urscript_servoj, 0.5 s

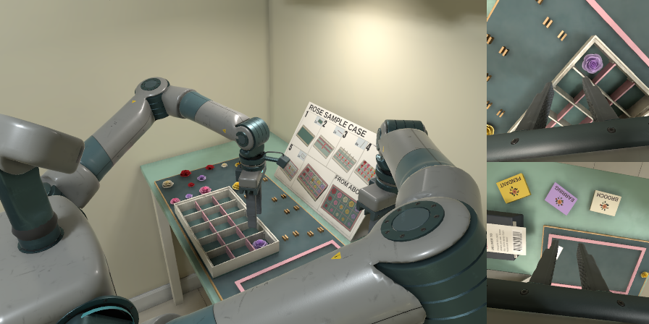R joints 131 36 -126 92 -58 81 -39, 627 -256 173, 1 0 -100, -99 13 0, 34. L joints 111 28 -103 107 -73 82 27, 555 99 80, 0 0 -100, -75 -66 0, 53. Torso joints 528. Base. Camera 76 -582 727, 48 73 -49, 82 -57 -5
servoj([2.2842, 0.6200, -2.1923, 1.6021, -1.0120, 1.4137, -0.6798]) # right
rq_move(188) # right
servoj([1.9432, 0.4972, -1.8021, 1.8756, -1.2739, 1.4306, 0.4702]) # left
rq_move(150) # left
set_torso([0.528])
set_base([0.000, 0.000, 0.0000])

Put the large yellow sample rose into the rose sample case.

servoj([2.2839, 0.6199, -2.1927, 1.6029, -1.0126, 1.4133, -0.6791]) # right
servoj([1.9355, 0.7015, -1.8397, 1.7562, -1.3084, 1.4922, 0.3180]) # left
rq_move(156) # left
set_base([0.000, 0.000, -0.0003])
